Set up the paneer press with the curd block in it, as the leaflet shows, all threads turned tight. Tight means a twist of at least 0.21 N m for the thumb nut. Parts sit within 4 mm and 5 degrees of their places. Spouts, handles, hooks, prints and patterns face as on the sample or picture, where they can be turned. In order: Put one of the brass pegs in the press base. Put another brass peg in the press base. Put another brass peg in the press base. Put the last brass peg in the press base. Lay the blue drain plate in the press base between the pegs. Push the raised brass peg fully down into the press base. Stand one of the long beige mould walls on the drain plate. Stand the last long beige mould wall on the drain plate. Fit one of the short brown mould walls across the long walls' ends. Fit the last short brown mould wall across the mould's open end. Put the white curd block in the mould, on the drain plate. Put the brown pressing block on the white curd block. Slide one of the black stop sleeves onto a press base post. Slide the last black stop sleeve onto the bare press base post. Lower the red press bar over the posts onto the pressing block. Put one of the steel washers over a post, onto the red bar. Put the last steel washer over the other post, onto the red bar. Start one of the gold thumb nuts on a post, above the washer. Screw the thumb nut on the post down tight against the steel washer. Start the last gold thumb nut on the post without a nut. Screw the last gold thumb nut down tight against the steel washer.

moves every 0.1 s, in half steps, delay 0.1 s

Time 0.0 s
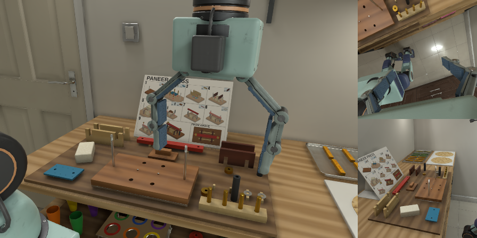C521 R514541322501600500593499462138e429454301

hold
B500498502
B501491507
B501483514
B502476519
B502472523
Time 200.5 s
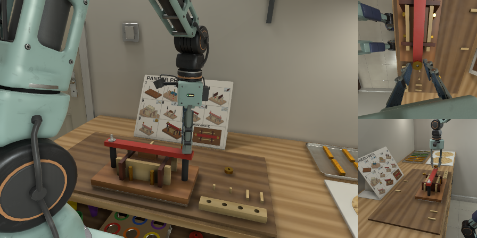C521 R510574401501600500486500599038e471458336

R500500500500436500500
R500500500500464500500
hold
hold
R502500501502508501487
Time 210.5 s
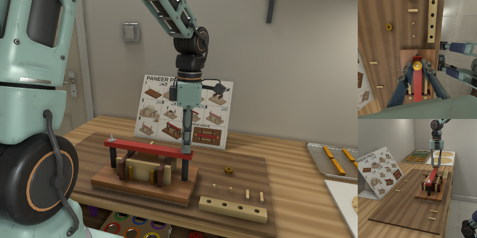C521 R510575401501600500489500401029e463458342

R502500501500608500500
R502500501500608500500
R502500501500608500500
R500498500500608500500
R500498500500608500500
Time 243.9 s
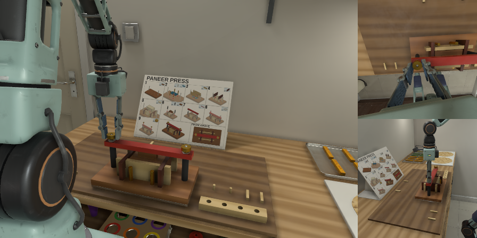C521 R451575416501600500599499484029e454458342

R501498503500608500500
R501498503502610501500
R501498503503608499500
R501498503503608499500
R501498503502608501500
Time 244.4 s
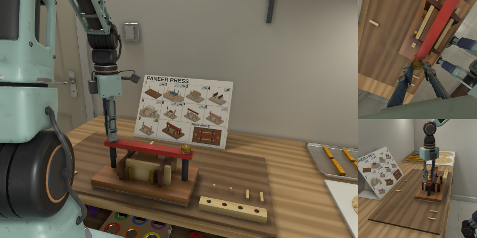C521 R451575416501600500537500407029e451458342

R501498503502610501500
R501498503503608499500
R502498501501608498500
R502498501501608498500
R500498500501602498500
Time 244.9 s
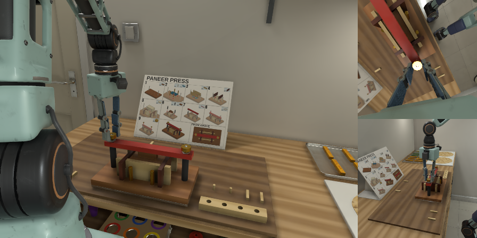C521 R451575417500600500440500420029e448458342

R500498500503570499500
R500498500501538498500
R500498500501522498500
R500498500500520500500
R500498500500520500500
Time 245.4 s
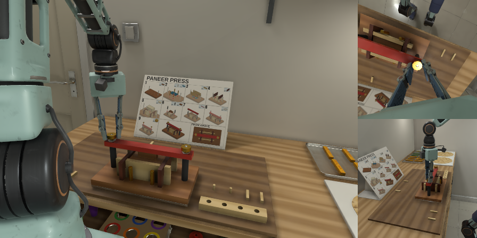C521 R451575417501600501406501466029e447458342

R500498500500516500510
R500498500500504500500
R500498500500488500500
R500500500500466500500
R500502500500446500500
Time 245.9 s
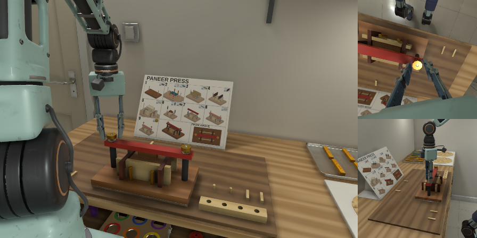C521 R451574417500600501404501473039e447458342

R500502500500422500500
R501500498500402500500
R501500498500394500500
R498500499500392500500
R500500500500392500500
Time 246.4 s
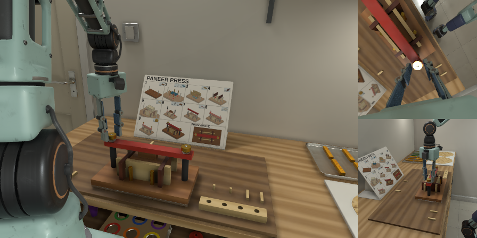C521 R452575417501600501450501413039e449458342

R500500500498392499500
R500500500498392499500
R500500500500392500500
R500500500500392500500
R500500500500394500500
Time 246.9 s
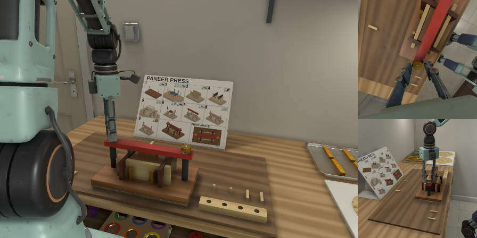C521 R451575417501600501549500413039e451458342

R500500500500390500500
R500500500498392499500
R500500500498392499500
R500500500499392502500
R500500500499392502500
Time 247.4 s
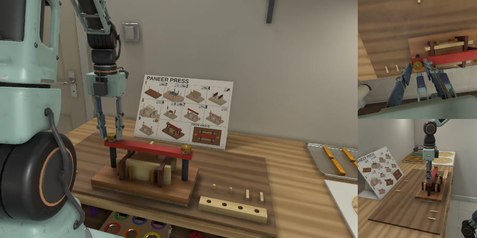C521 R451575417501600501600499496039e454458342

R500500500500392500500
R500500500500392500500
R500500500500392500500
R500500500500392500500
R500500500500392500500
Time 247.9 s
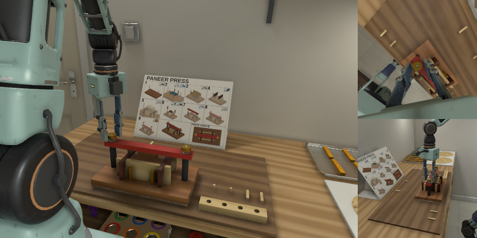C521 R451575417500600501555499584039e457458342

R500500500498392499500
R500500500498392499500
R500500500500392500500
R500500500500392500500
R500500500500390500500
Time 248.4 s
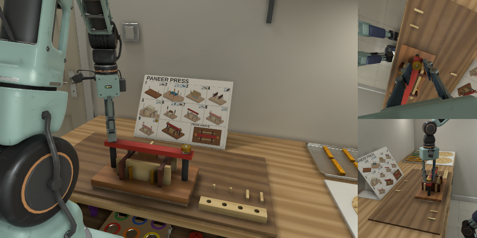C521 R451574417501600501458500591039e460458342

R500500500500396500500
R500500500500412500500
R500500500500434500500
R500500500499464502500
hold
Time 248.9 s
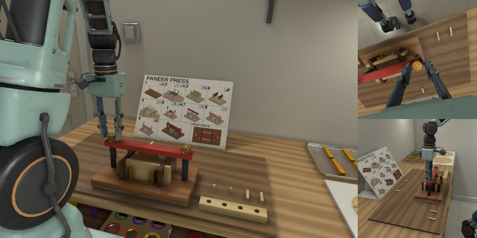C521 R451574417501600501404501526039e463459342

R500500500500498500500
hold
R500500500500502500487
R500500500500508500500
R499502502500516500500
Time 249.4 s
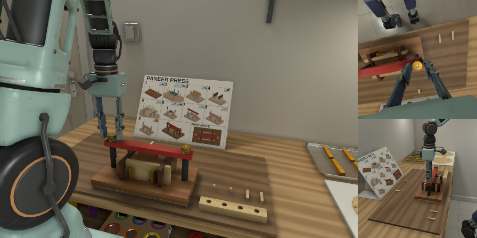C521 R451575417501600501402500521039e463459342

R499502502500534500500
R500502500500554500500
R500502500500580500500
R500502500500598500500
R499500502501608498500
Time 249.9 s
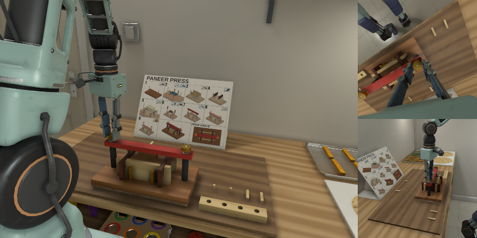C521 R452575417501600501419500559029e462458342

R499500502501610498500
R499500502502608501500
R499500502502608501500
R499500502500608500500
R499500502501608498500
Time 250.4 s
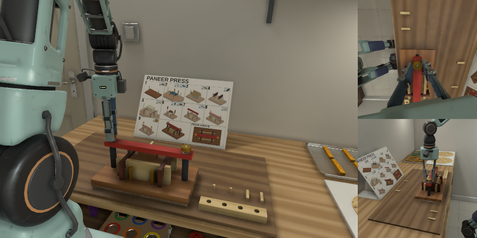C521 R452575417501600501509499600029e458458342

R499500502503608499500
R499500502502608501500
R499500502502608501500
R499500502500608500500
R499500502500608500500
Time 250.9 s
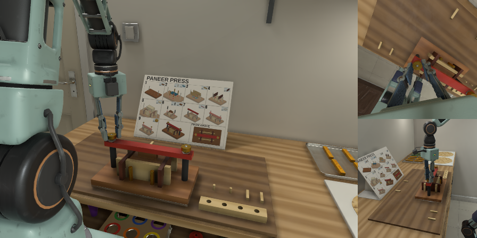C521 R451575417501600501590499544029e455458342

R499500502500608500500
R499500502503608499500
R499500502503604499500
R499500502500578500500
R499500502500552500500
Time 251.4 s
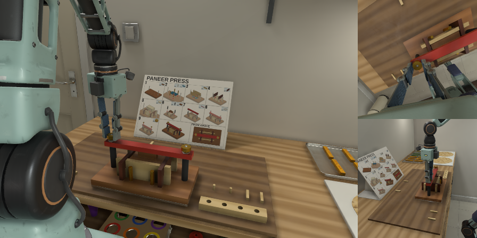C521 R451575417501600501585500448029e452458342

R499500502502538501500
R499500502502536501500
R499500502500536500500
R499500502500540500500
R499500502500566500500
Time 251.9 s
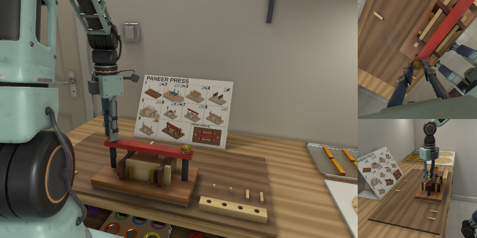C521 R451575417501600501557500418029e451458342

R499500502500592500500
R499500502501606498500
R499500502501608498500
R499500502502610501500
R499500502502610501500
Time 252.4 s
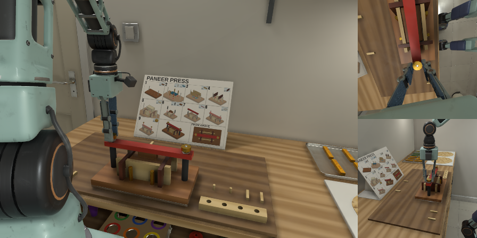C521 R451575417501600500478500403029e449458342

R499500502503608499500
R499500502501604498500
R499500502502588501500
R500500500502566501510
R500500500500534500500
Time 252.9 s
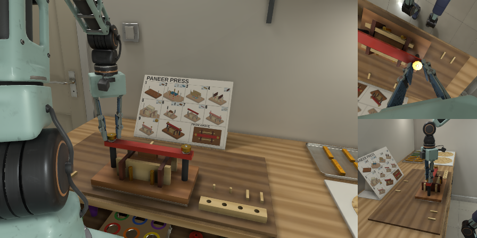C521 R451575417501600501407501463029e447458342

R500500500500508500500
R500500500500496500500
R501500498500494500500
R500500500500494500500
R500500500500490500500
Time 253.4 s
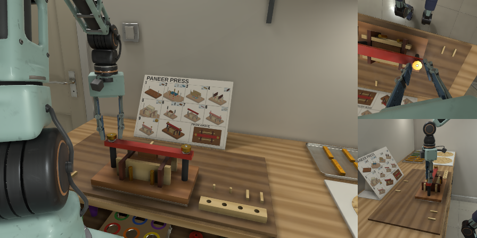C521 R451575417501600501403501475039e446458342

R500500500500472500500
R500500500500448500500
R500500500500422500500
R500500500498402499500
R500500500498394499500
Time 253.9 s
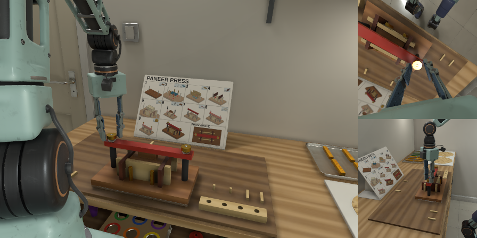C521 R451575417501600501420501440039e447458342

R500500500500392500500
R503500499500390500500
R501500498500392500500
R500500500499392502500
R500500500498392499500
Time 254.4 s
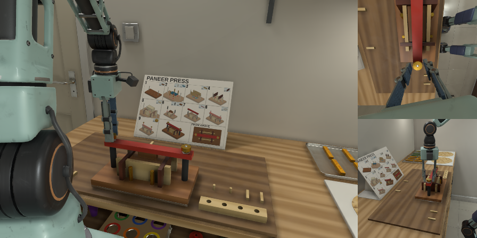C521 R451575417501600501509501400039e450458342

R500502500498392499500
R499502502500392500500
R500500500499392502500
R500498500500390500500
R500500500500390500500
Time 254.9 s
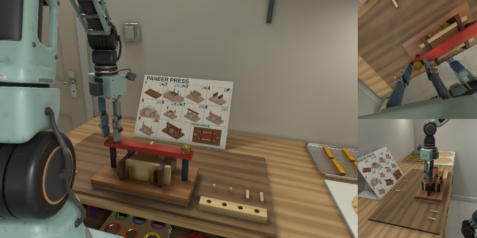C521 R451575417501600501590500456039e453458342

R500500500500390500500
R500500500498392499500
R500500500498392499500
R500500500500392500500
R500500500500392500500
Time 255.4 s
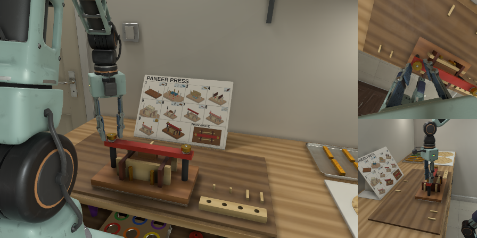C521 R451575417501600501584499554039e456458342

R500500500500394500500
R500500500498394499500
R500500500498392499500
R500500500499392502500
R500500500499390502500
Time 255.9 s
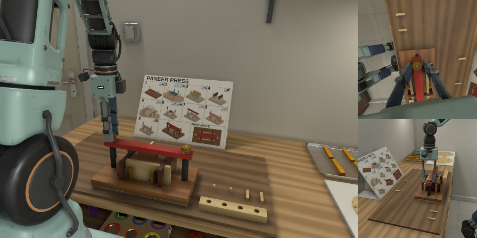C521 R451575417501600501497499600039e458458342

R500500500500390500500
R500500500500390500500
R500500500500396500500
R500500500500414500500
R500500500500436500500
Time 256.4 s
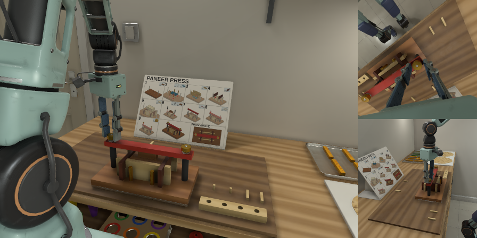C521 R451575417501600501413500550039e462458342

R500500500500464500500
R500500500500488500500
hold
hold
R500502500500508500487
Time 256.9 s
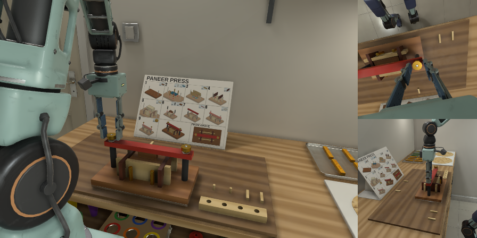C521 R451575417501600501402501521039e463459342

R500502500500518500500
R500500500500534500500
R500500500500554500500
R500500500500578500500
R500500500500598500500
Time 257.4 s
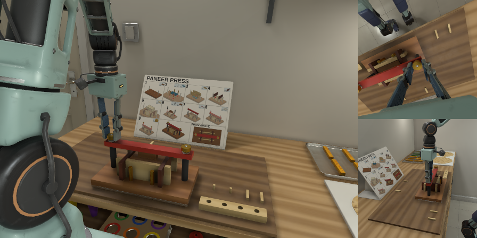C521 R452575417501600501411500545029e462459343

R500500500500606500500
R499500502501608498500
R497498501501608498500
R499498502502608501500
R499498502502608501500
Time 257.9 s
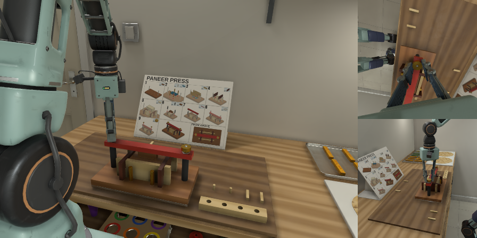C521 R452575417501600501488500599029e459458342

R499498502502604501500
R499498502500578500500
R499498502500552500500
R499498502500540500500
R499498502502536501500
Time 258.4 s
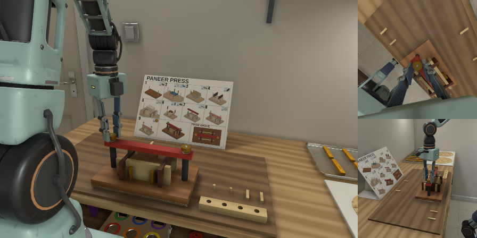C521 R452575417501600500563499577029e456458342

R499498502503534499500
R499498502501538498500
R499498502500566500500
R499498502502594501500
R499498502502606501500
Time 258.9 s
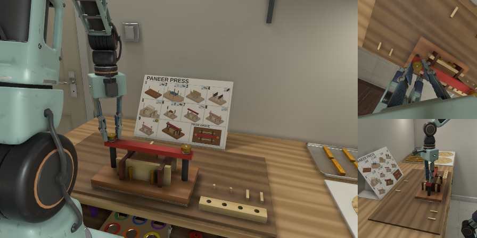C521 R452575416501600500590499543029e455458342

R499498502500608500500
R499498502501608498500
R499498502501608498500
R501498503502608501500
R501498503502608501500
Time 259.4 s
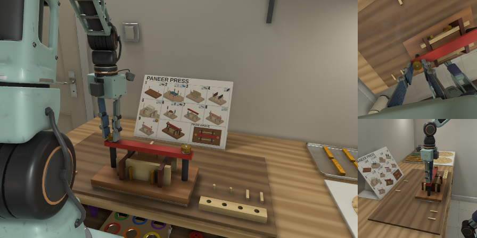C521 R451575416501600500584499446029e452458342

R501498503501608498500
R501496503501608498500
R501496503503608499500
R501496503502608501500
R501496503502608501500
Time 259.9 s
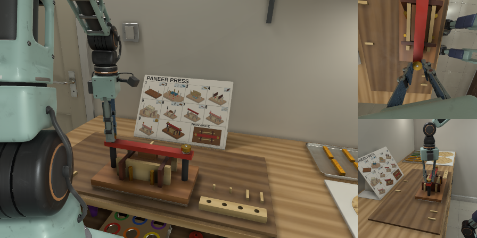C521 R451575417501600500498500400029e450458342

R499496502501610498500
R500496500501608498500
R500496500503604499500
R500496500503588499500
R500496500500566500510
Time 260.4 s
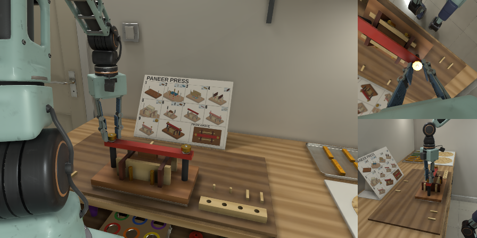C521 R451575417501600501414501449029e447458342

R500496500500530500500
R500498500500496500500
R501502498500468500500
R500502500500446500500
R500500500500420500500
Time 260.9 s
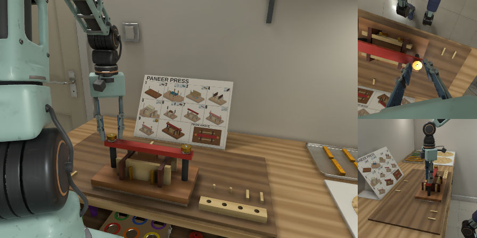C521 R451575417500600501406501466039e446458342

R500500500500400500500
R500500500500392500500
R501500498500392500500
R501500498500394500500
R500500500500392500500
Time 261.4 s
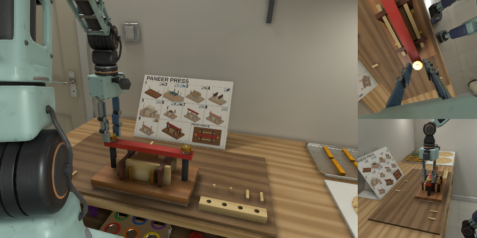C521 R451575417501600501469501405039e449458342

R500500500500392500500
R500500500500392500500
R500500500498392499500
R500500500498392499500
R500500500500392500500
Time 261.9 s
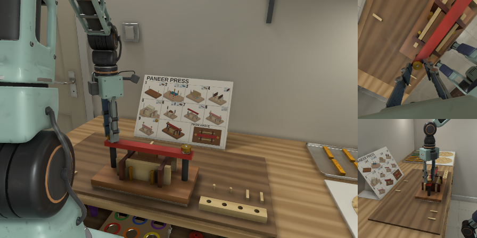C521 R451575417501600501565500424039e452458342

R500500500500392500500
R500500500500392500500
R500500500500392500500
R500500500498392499500
R500500500498392499500
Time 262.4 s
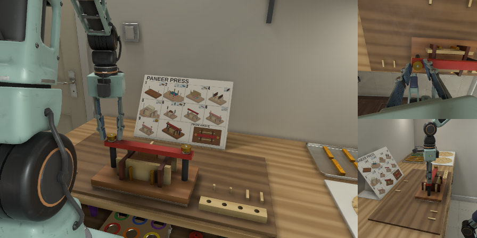C521 R451575417501600501599499516039e454458342

R500500500499392502500
R500500500499392502500
R500500500500392500500
R500500500500390500500
R500500500500392500500
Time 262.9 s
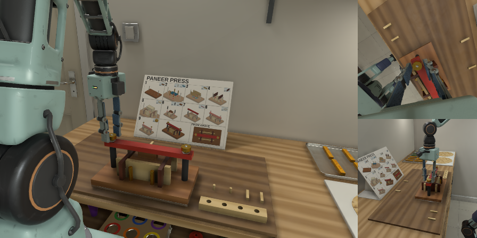C521 R451575417501600501537499593039e457458342

R500500500500394500500
R500500500500392500500
R500500500498390499500
R500500500498392499500
R500500500500396500500
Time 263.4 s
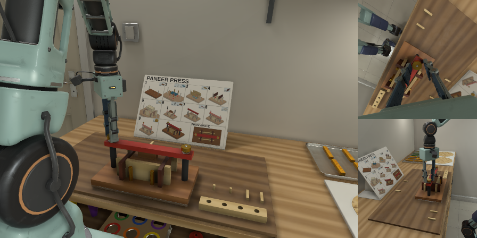C521 R451575417501600501440500580039e461458343

R500500500500412500500
R500500500500436500500
R500500500500464500500
hold
hold
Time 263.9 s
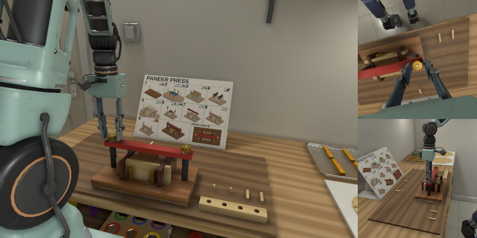C521 R452575417501600501402501522039e463459343

hold
R499500502500506500487
R499500502500516500500
R500502500500534500500
R500502500502554501500
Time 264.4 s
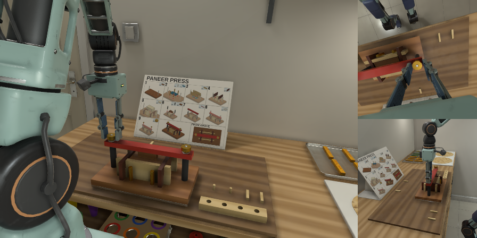C521 R451575417501600501404501526030e463459343

R498502499502578501500
R498500499500600500500
R498500499500608500500
R498500499500608500500
R497500501500608500500
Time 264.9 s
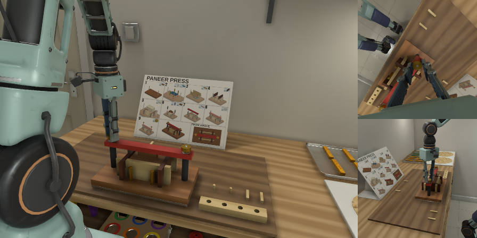C521 R452575417501600501450500586029e460458342

R497500501502604501500
R497500501502578501500
R497500501500550500500
R497500501500538500500
R499500502502536501500
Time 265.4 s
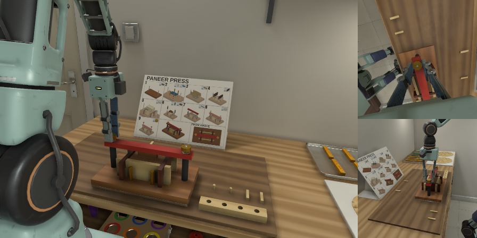C521 R452575417501600501527499596029e458458342

R499500502501536503500
R498500504500540500500
R496500503500566500500
R498500504502592501500
R498500504502606501500
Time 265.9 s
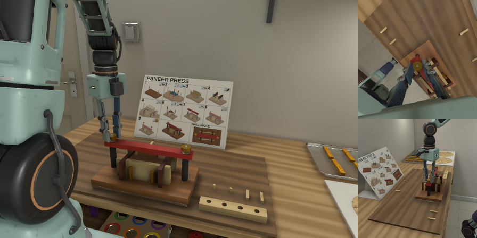C521 R452575416501600500566499576029e456458342

R498500504502608501500
R498500504503608499500
R498500504503604499500
R500500504500578500500
R500500504500550500500
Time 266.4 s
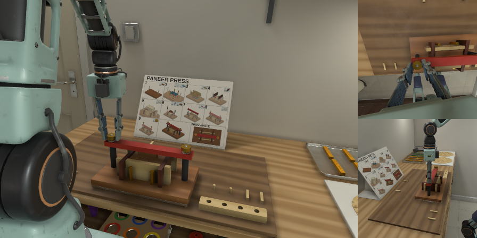C521 R451575416501600501599499486029e454458342

R501500503502538501500
R501500503503536499500
R501500503503536499500
R501500503500540500500
R501500503500566500500
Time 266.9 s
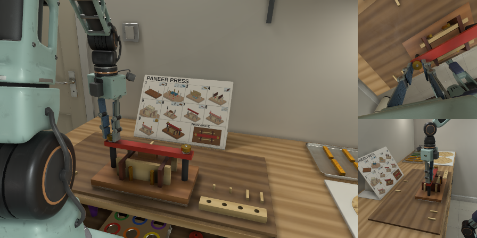C521 R451575416501600501585500447029e452458342

R501498503502592501500
R501498503503606499500
R501498503501602498500
R501498503500578500500
R501498503502552501500
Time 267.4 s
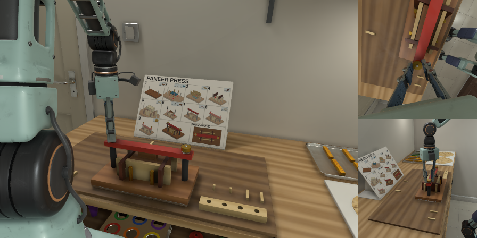C521 R451575417501600500520500402029e450458342

R502498501503538499500
R502498501501536498500
R500500500500492500500
R500500500499476502500
R500500500
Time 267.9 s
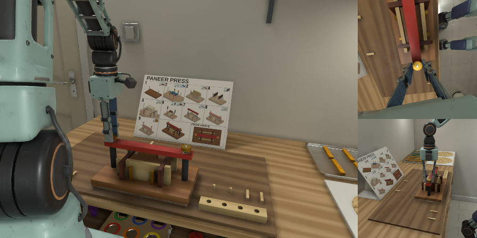C521 R451575417501600501492501400029e450458342

hold
hold
R500500500500502500490
R500500500500506500500
R500500500500512500500
R500500500500520500500
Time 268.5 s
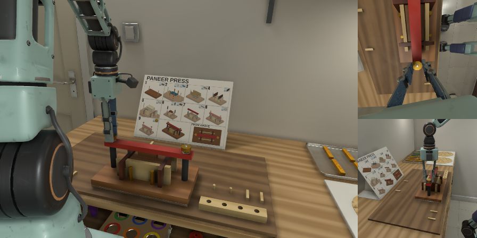C521 R451576417500600500495500400029e450458342

R500500500500524500500
R500500500500524500500
R500500500500518500500
hold
hold
